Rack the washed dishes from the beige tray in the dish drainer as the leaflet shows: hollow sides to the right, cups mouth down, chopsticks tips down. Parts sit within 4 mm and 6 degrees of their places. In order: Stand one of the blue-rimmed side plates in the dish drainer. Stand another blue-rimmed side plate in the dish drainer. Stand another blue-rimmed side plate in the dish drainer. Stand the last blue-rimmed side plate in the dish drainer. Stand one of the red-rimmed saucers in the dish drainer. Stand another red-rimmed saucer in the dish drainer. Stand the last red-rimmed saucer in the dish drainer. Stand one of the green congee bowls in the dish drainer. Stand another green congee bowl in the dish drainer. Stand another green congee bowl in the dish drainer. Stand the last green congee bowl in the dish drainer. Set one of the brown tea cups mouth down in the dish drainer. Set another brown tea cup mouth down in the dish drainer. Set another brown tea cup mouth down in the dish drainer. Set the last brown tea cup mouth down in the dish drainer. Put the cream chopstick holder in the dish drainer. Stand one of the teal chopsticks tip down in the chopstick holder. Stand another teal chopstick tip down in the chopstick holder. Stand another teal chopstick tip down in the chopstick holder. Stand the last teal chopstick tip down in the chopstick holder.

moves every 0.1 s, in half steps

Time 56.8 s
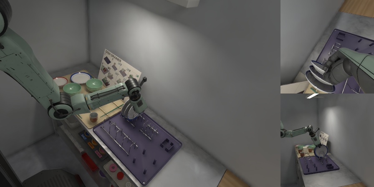C539 R525684449480567572567562460000t519546648i530565649m507565648r487551567e434642385

R498522499
R500510500
hold
hold
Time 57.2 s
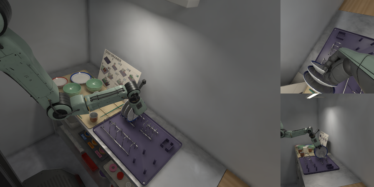C539 R525687449481567572567562460000t519546648i530564649m507565647r487551567e434642385

hold
R499502502t502510497i499493498m500497500
Rt501503499i500498499m500499500
Rt500500499i500501500m500501500
Rt500500499
Rt500500499i500501500m500501500
R500500500t500499500i500501500m500501500
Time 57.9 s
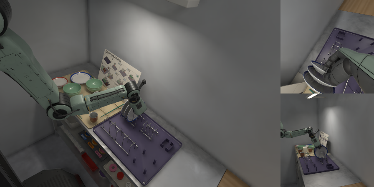C539 R525687449481567572567562460003t518544647i530566649m507566648r487551567e434642385

Ri500502500m500502500
R500496500t500498501i500503500m500503500
R500490500t500499500i500502500m500502500
R500478500t501498501i500504501m500503501r500498505
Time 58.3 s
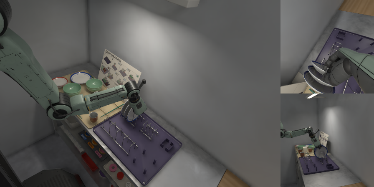C539 R525686449481567572567562460007t518542648i530568649m508569648r487551567e434642385

R499466502t501498500m500503501r500499506
R499462502i500503500r500499506
R500466500t500499500r500499504
R500478500
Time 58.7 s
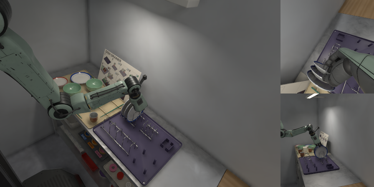C539 R525679449481567572567562460012t519540648i530572649m508572649r487550574e435642385

Rt500499501m500500501r500499503
Rm501501501r500500503
Ri500501501r500500503
R497498501t501499500m500501500r500500502
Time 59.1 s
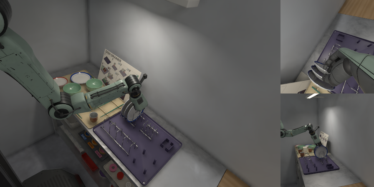C539 R525678450481567572567562460014t519539649i530573650m508573650r487549578e435642385

R483488512499494497500i500501500m500501500r500500502
R467478524497486492500i500501500m500501500
R457474531497482488500t500499500m500501500
R453472535496480485500t500499500i500501500m500501500
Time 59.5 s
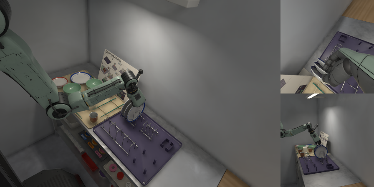C539 R519674454479569569574558465016t520538649i530574650m508574650r487549580e431643386

R450470536498480486500m500501500
R445472538497478488500t500499500i500501500m500501500
R433468548495474482500t500498500i500502500m500502500
R419464560495468478500
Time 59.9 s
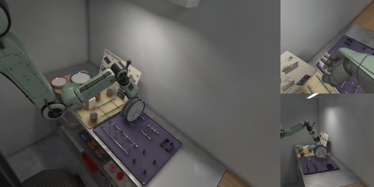C539 R506667463476575562586546477019t519537649i530575650m508575650r487549580e425645386

R411466564495466478500t500498500i500502500m500502500
R411472564496466480500
R418480559496468480500t500498500i500502500m500501500
R424486555495472482500m500501500
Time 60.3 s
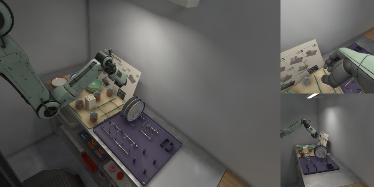C539 R486661476475581552595530499023t519535649i530577650m508577650r487549580e417646387

R418492559496470480500t500498500i500502500m500502500
R407496567497466479500
R402502569495464478500t500498500i500502500m500502500
R402510569495464478500
